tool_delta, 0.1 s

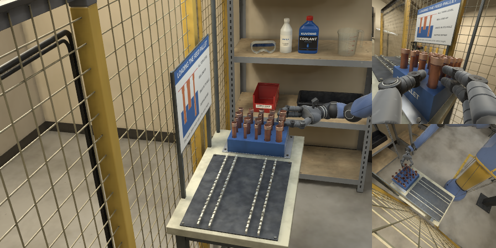R 376 886 1704, -93 -5 -36, -35 -12 93, 35, tips 0 -30 177, 15 28 178, -15 28 178. Base. Camera 976, -3 46 89, 100 7 0

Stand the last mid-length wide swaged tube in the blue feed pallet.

R502501494500500500501t500500500i500500500m500500500 B500500500
